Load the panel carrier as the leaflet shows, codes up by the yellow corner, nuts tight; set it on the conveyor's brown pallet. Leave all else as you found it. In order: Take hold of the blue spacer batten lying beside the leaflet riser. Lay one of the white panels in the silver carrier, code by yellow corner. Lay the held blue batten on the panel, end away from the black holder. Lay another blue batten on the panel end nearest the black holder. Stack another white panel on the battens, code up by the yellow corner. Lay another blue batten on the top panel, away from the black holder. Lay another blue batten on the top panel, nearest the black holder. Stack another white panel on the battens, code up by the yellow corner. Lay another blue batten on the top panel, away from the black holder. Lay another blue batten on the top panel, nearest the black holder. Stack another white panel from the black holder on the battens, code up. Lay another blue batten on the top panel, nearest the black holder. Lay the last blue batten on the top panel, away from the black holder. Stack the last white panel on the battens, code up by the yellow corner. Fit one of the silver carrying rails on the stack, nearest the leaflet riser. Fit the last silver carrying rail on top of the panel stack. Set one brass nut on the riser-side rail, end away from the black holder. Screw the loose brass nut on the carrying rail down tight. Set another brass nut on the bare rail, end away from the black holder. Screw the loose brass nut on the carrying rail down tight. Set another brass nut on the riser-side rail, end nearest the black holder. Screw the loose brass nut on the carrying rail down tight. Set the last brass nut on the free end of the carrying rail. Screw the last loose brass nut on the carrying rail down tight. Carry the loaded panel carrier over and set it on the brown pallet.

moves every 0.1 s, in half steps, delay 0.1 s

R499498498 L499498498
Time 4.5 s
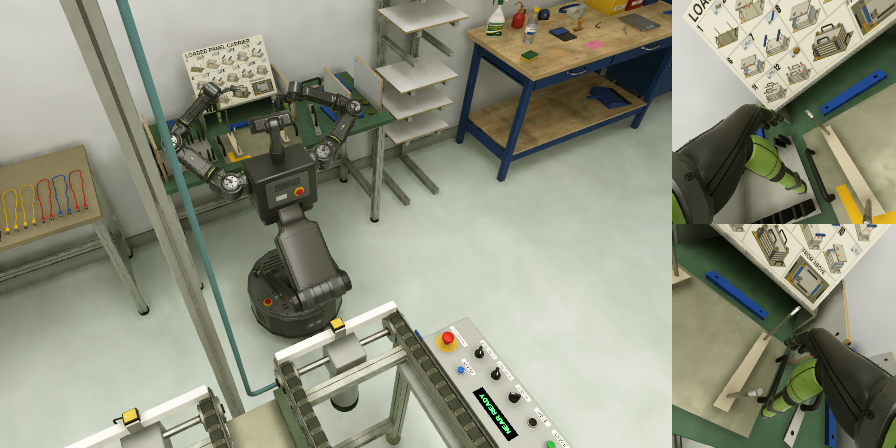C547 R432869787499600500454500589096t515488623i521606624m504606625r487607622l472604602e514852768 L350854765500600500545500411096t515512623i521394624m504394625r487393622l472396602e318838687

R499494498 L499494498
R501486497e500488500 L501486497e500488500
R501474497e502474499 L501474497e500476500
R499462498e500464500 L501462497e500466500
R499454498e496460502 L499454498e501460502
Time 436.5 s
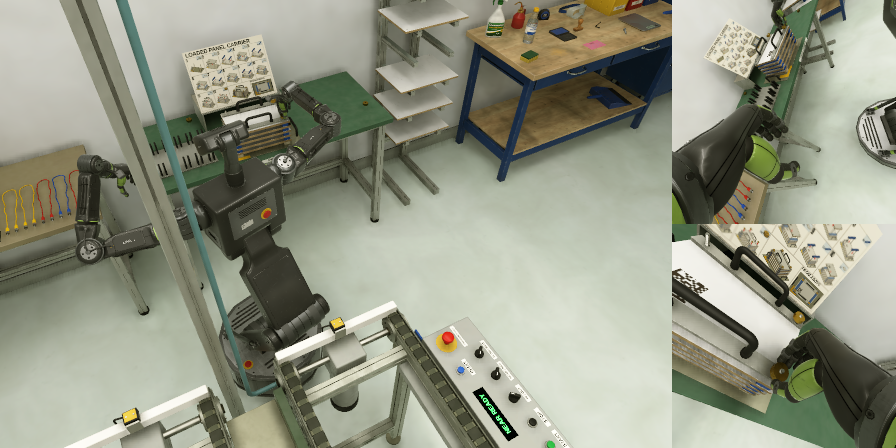C547 R429859770500600501458499591024t515524625i521564626m504563626r487565621l472568609e489817691 L301823602500600500460500408050t515485624i521421625m504421625r487420621l472419610e286828528

Rt500503499i500497499m500498499r500494500l500493500
Rt502521494i500488496m500495497r500492500l500493500
Rt504535487i499481493m501491495
Rt503532488
Rt503532488i499480493l500499500
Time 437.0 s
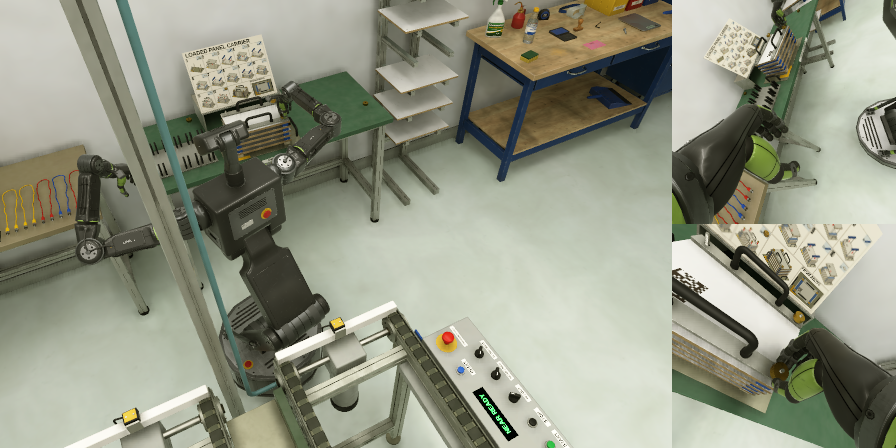C547 R429859770500600501458499591020t515527624i521563626m504561625r487556621l472559609e489817691 L301823602500600500460500408050t515485624i521421625m504421625r487420621l472419610e286828528

Ri499479492m500490496l500499500
Rt504533487
Rt504536485i498477491m500489495
Rt505538483i498476490
R499496498500526500500m501488495e494490502
R499496498500562500500t506540481i500474489
R501496497500572500500t508542480m501487494
R503496497500546500500t511542480i504474489
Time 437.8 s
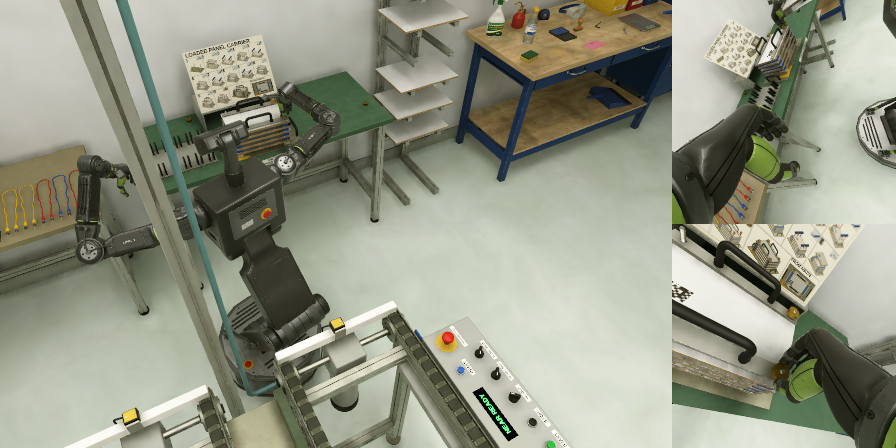C547 R428859770500600501485500599020t509527623i516563625m504562626r487556621l472558609e487815692 L301824602500600500460500408050t515485624i521421625m504421625r487420621l472419610e286828528

Rt514542480
Rm501485493
R506496498500502500500
hold
Rt511529490i504482493m501491496
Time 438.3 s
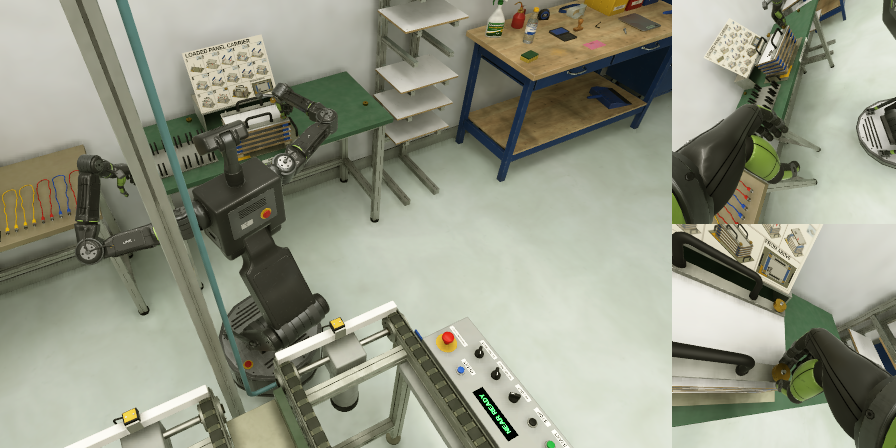C547 R428859770500600501498499600020t508527623i516563625m503562626r487556621l472558609e486815693 L301823602500600500460500408050t515485624i521421625m504421625r487420621l472419610e286828528

Rt502507499i501496499m501498499
Rt499499500i499502500m500502500r500502500l500502500
Rt499496500i498504500m500504500r500504500l500504500
Rt500494500i498506500m500507500r500509500l500509500
Rt504488500i500514500m500514500r500519500l500519500
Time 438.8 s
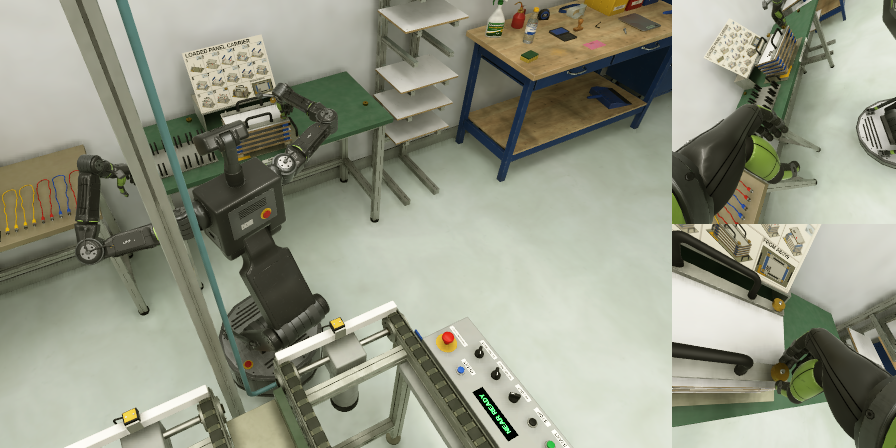C547 R429858770500600501499499600026t508525624i517567626m503565626r487559621l472561609e486815693 L301823602500600500460500408050t515485624i521421625m504421625r487420621l472419610e286828528

Rt505492500i503513499m501511499r500516500l500516500
Rt505496501i504506500m501506500r500511500
Rt503501501i503499500m501501500
Rt502501500
R500498496500488500500i501498500
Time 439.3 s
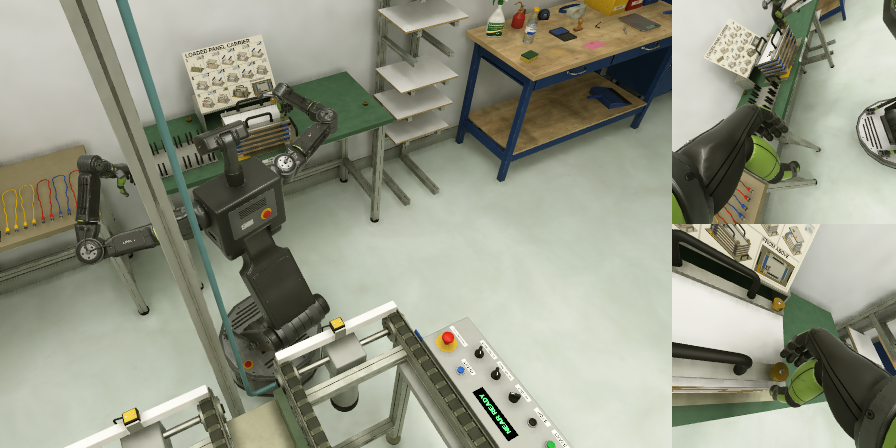C547 R429859770500600501499499600045t514516625i520577625m504577626r487577621l472578610e486815693 L301824602500600500460500408050t515485624i521421625m504421625r487420621l472419610e286828528

R501498497500456500500t501501500
R504498498500426500500
R504496498500440500500
R502496499503474501500
hold
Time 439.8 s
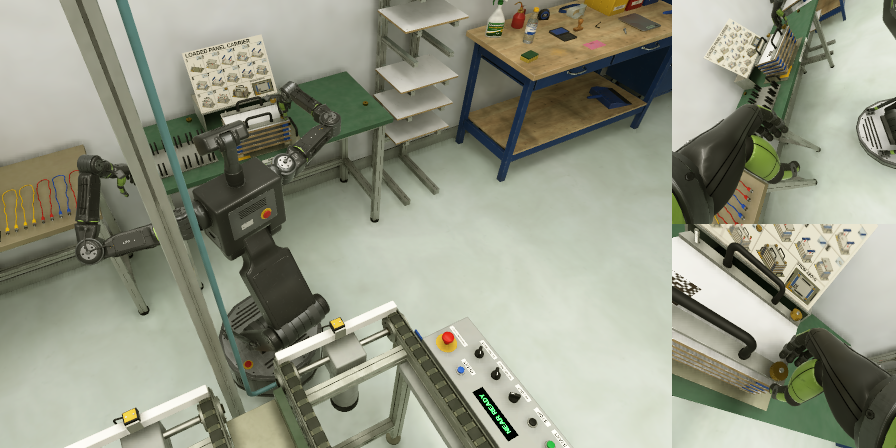C547 R429858770500600500459500591044t515517624i521576625m504577626r487577621l472578610e489817691 L301823602500600500460500408050t515485624i521421625m504421625r487420621l472419610e286828528

R499496498500498500500
hold
hold
Rt500503500i500497500m500497500r500498500l500499500
R501498497t500505500i500495500m500495500r500495500l500496500
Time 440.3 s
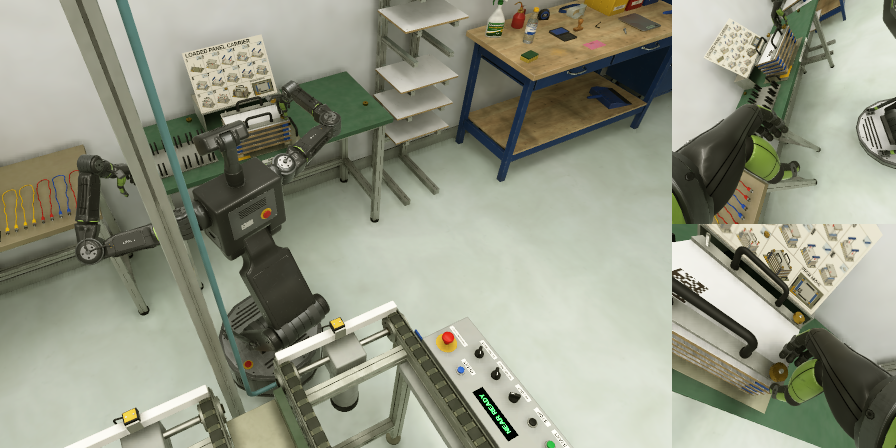C547 R429858770500600500458500591042t515518625i521575625m504576625r487577621l472578609e489817691 L301823602500600500460500408050t515485624i521421625m504421625r487420621l472419610e286828528

Rt500505500i500495500m500495500
Rt500505500i500495500m500495500r500495500l500496500
Rt500504500i500495500m500495500r500495500l500496500
Rt500504500i500495500m500495500r500495500l500496500
Rt500505500i500495500m500494500r500495500l500495500
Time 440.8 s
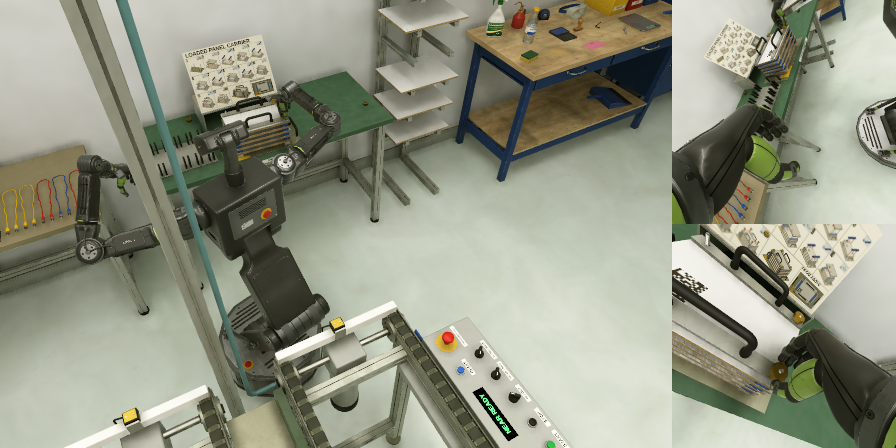C547 R429859770500600500458500591028t515524625i521567625m504568626r487568621l472572610e489817691 L301823602500600500460500408050t515485624i521421625m504421625r487420621l472419610e286828528

Rt500500499i500495500m500494500r500495500l500495500
Rt500499500i500494500m500494500r500495500l500495500
Ri500499500m500494500r500495500l500494500
Rm500494499r500495500l500494500
Rt501513497i500492497m500497498r500493500l500492500
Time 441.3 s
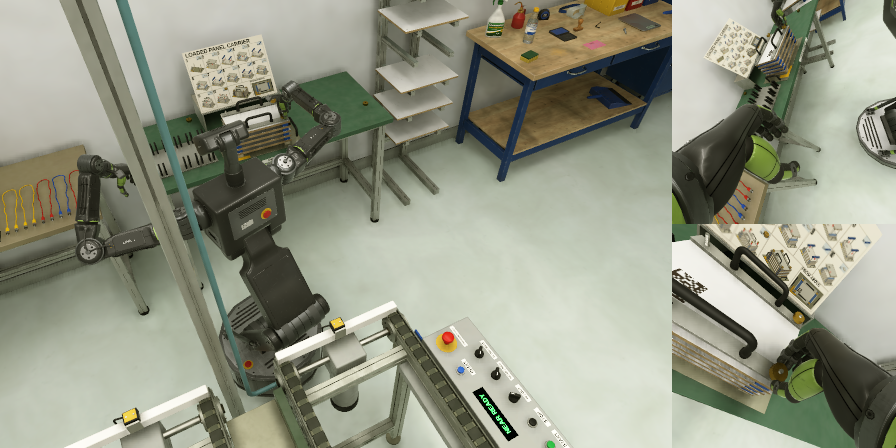C547 R429858771500600501458500591024t515523625i521564626m504560626r487561622l472563610e489817691 L301824602500600500460500408050t515485624i521421625m504421625r487420621l472419610e286828528

Rt503528491i499483495m500494497
Rt504534487i499480493m501492496
Ri499480493
Rt503533487i499477492m501490496r500499500l500498500
Rt503533487
Rt504536485i499475490m500489495
Rt504537484
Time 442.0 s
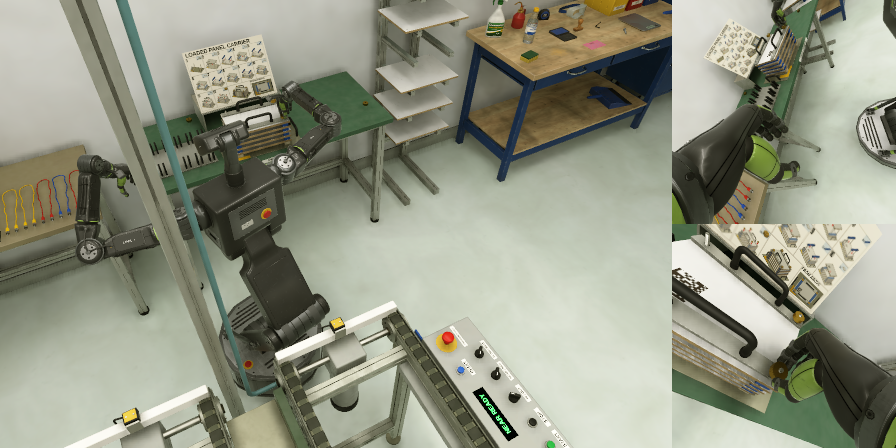C547 R429859770500600501458499591019t515527624i519563626m504559625r487555622l472556610e489817690 L301823602500600500460500408050t515485624i521421625m504421625r487420621l472419610e286828528

hold
Rt505541481i502473489m501488495
R501498497500512500500t506543479i502471488m502487494
R501498497500546500500
R498498496498574501500i502471487e477482514
R498498496500560500500i499472487
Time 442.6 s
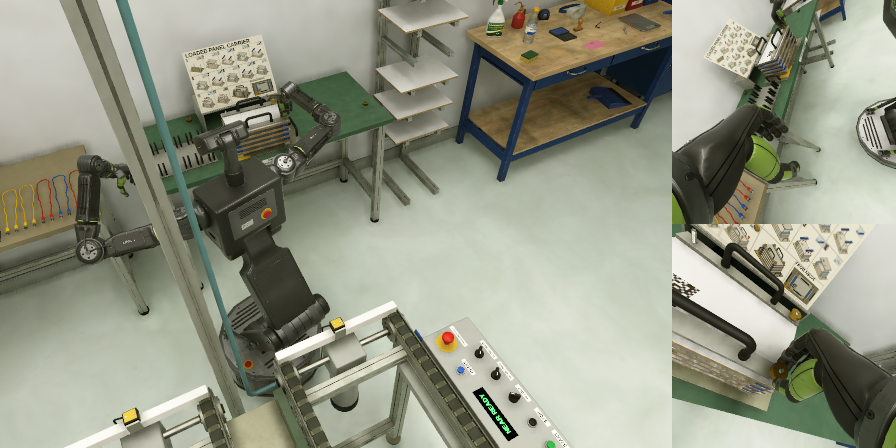C547 R429859770500600501479499598018t511528624i521562626m505560626r487555622l472556610e487815692 L301823602500600500460500408050t515485624i521421625m504421625r487420621l472419610e286828528

R498496496500528500500
R500496496t515542479i497475488m500484492
hold
R498496496500500500500t516542479i495476489
R497496497500532500500
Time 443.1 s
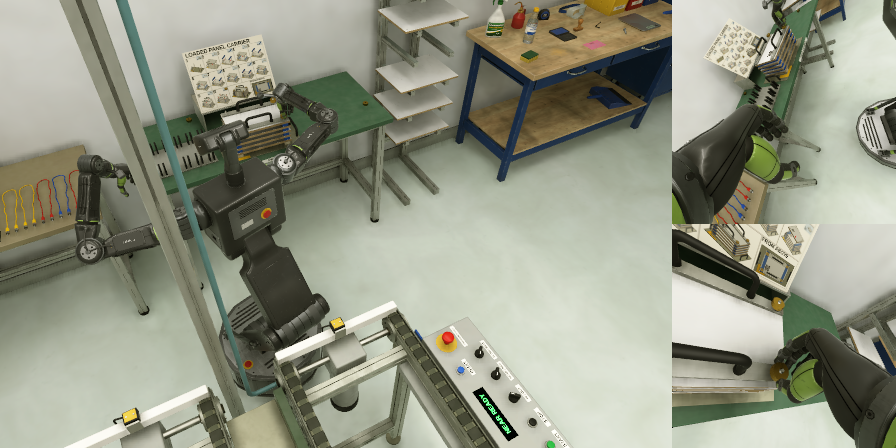C547 R430859770500600501499499600017t508529623i526560626m505561626r487555622l472556610e486815692 L301823602500600500460500408050t515485624i521421625m504421625r487420621l472419610e286828528

R496496500498576501500t516542479i494475488
R494496502500572500500
Rt520540479i494474487
R497494499500508500500t525541479i498474488
R493494499m500490496
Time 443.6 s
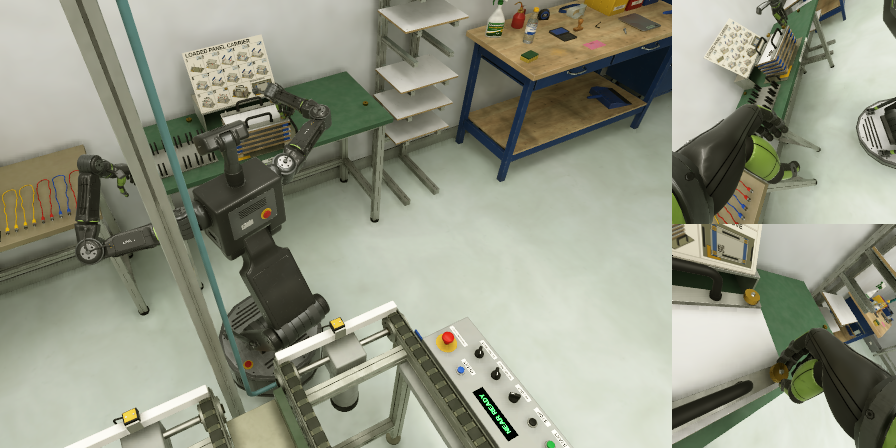C547 R431859771500600501539499592013t506530622i521561626m505556624r487555622l472556610e479812696 L301823602500600500460500408050t515485624i521421625m504421625r487420621l472419610e286828528

Rt520539482i498475489m500493497
Rt508518495i499488496m500498499
Rt498499500i499500500m500502501
Rt498497500i499502500m500504501r500503500l500503500
Rt500496499i499504499m501505500r500505500l500505500
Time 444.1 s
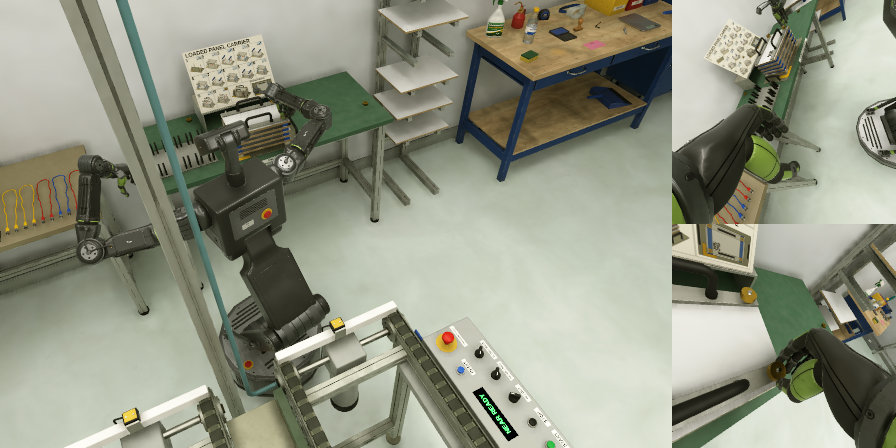C547 R431859771500600501540499592016t506529623i522563626m504556624r487555622l472556610e479812697 L302823601500600500460500408050t515485624i521421625m504421625r487420621l472419610e286828528

Rt505489500i500512499m501511499r500516500l500517500
Rt510485501i499515499m501518499r500521500l500521500
Rt511487501i500511500m500519500
Rt506496501i500504500m499512501l500509499
Rt501502501m499503501
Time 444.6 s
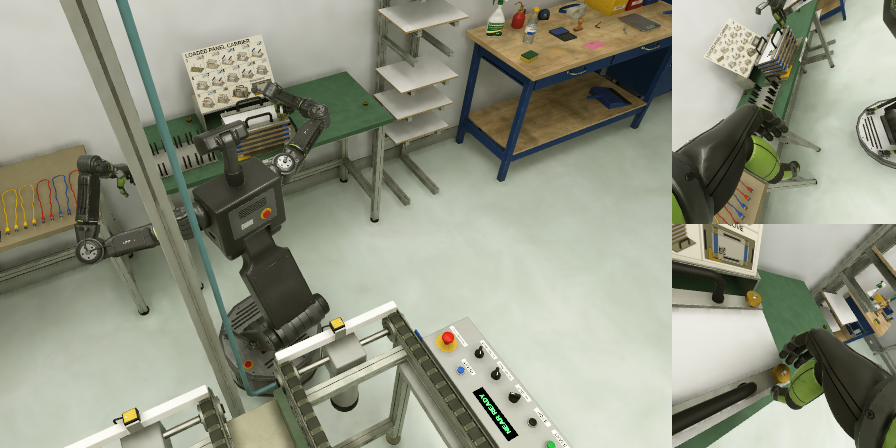C547 R429859771500600501539499592050t515512623i521578625m505578624r487577622l472578610e478812697 L301824602500600500460500408050t515485624i521421625m504421625r487420621l472419610e286828528

Rt499504501m499498501l500501500
R500482496500498500500 L487510505500494500500
R499462492500496500500e499484498 L467524516499486498500
R494446481500488500500t500501500 L451538522498478496500
R489440468500478500500 L442546526500474494500
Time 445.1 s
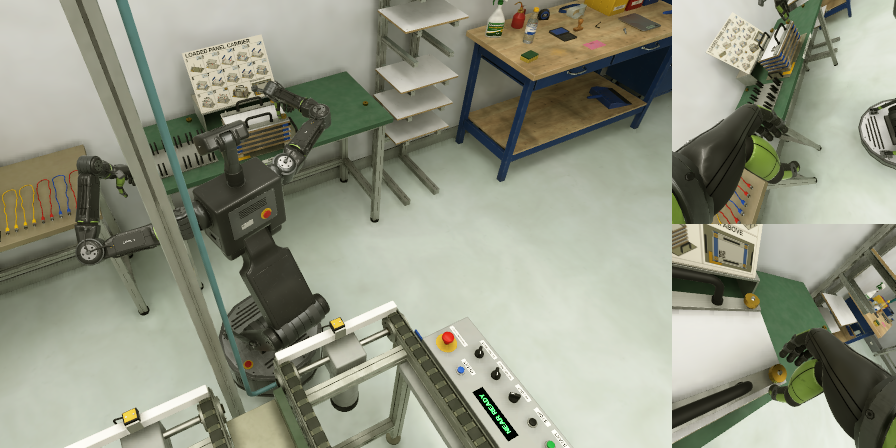C547 R429854770500600501537499593047t515516625i521578625m504578625r487578622l472580609e479810696 L297827604501600499466500406050t515485624i521421625m504421625r487420621l472419610e286829527

R487434453499464498500 L436550529500472494500
R484428440499454498500 L434550529500472496500
R479422433500448500500 L442546528501474497500
R478422431498446501500 L452538524499478498500
R479424429498444501500 L469524515499486498500
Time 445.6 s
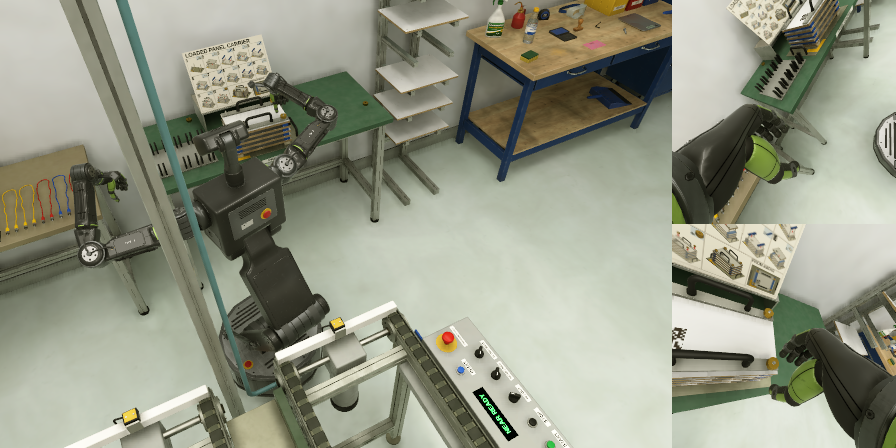C547 R424835756500600501498499600046t515516624i521578625m504578625r487578622l472580609e488810691 L280841612506600499491500400050t515485624i521421625m504421625r487420621l472419610e286834528

R478428427500444500500 L487510505
R476444426500442500500
R477462423498440501500
R476478421498440501500
R474486422500440500500
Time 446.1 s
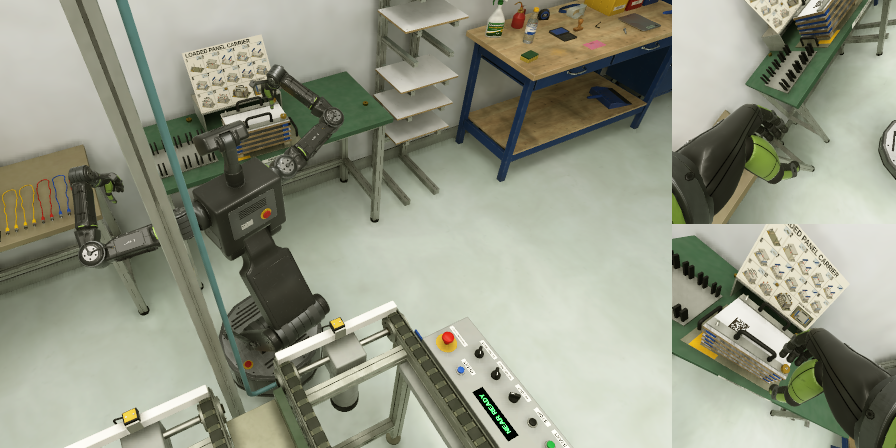C547 R418820736500600501447499584046t515516624i521578625m504578625r487578622l472580609e492811688 L277843614507600499495500400050t515485624i521421625m504421625r487420621l472419610e286834529

R474490422500438500500
R474490422497438499500e510496492
R477492423497440499500e503494497
R476492421498440501500e500498500
R474498422498440501500
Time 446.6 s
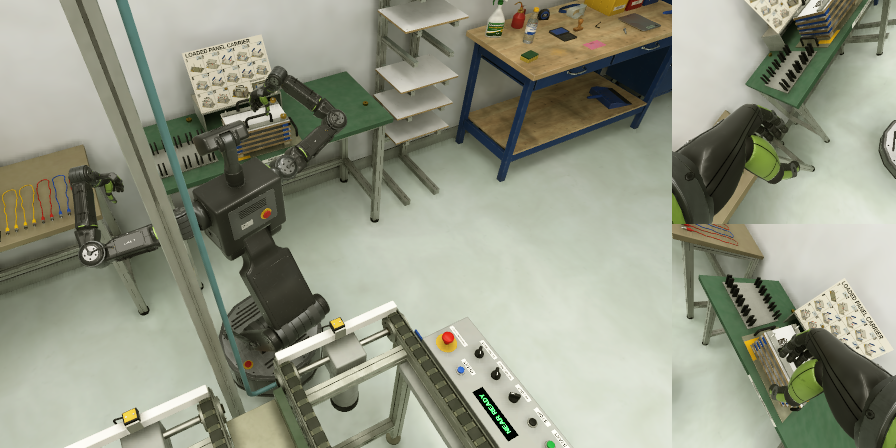C547 R411818715501600501409500542046t515516624i521578625m504578625r487578622l472580609e494811687 L277843614507600499495500400050t515485624i521421625m504421625r487420621l472419610e286834529

R475500424498440501500
R474500422498440501500
R475500424498440501500
R479510433499448498500
R484520450500462500500
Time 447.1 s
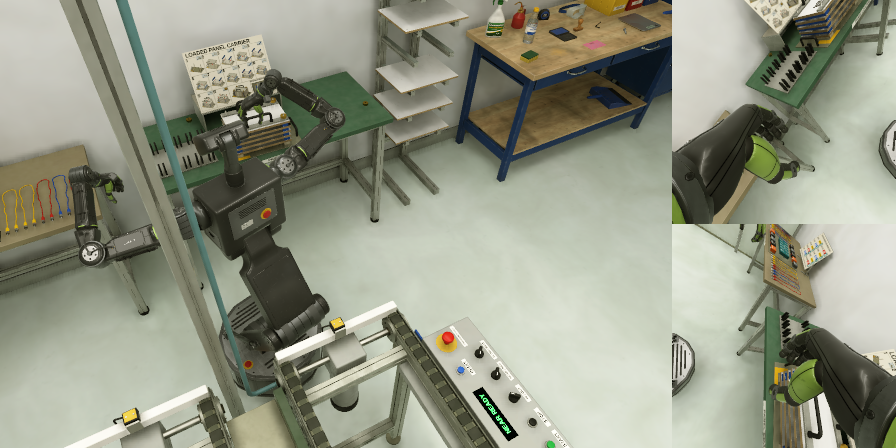C547 R405818694500600501401500486046t515516624i521578625m504578625r487578622l472580609e491809689 L277843614507600499495500400050t515485624i521421625m504421625r487420621l472419610e286834529

R490518470498476501500
hold
hold
hold
hold
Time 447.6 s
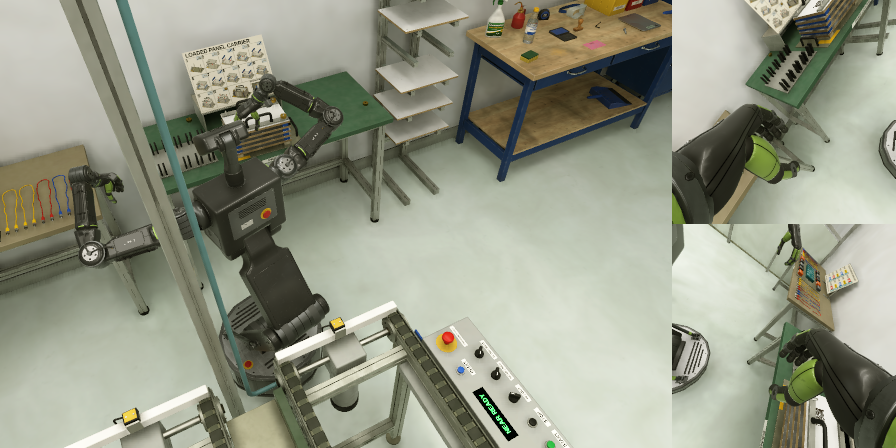C547 R403821689500600501404500472046t515516624i521578625m504578625r487578622l472580609e490809689 L277843614507600499495500400050t515485624i521421625m504421625r487420621l472419610e286834529

hold
R502500499 L504498498
hold
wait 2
B502500496
B508501487
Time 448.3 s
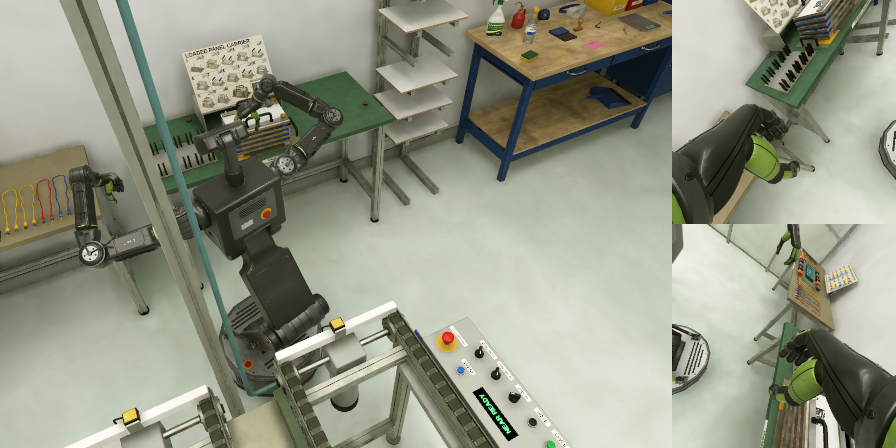C547 R403822689500600500404500472046t515516624i521578625m504578625r487578622l472580609e490810689 L277843614507600500495500400050t515485624i521421625m504421625r487420621l472419610e286834529

B516502476
L497500503500498500500 B523502465
L494502507 B530502455
B536503446
B541503438
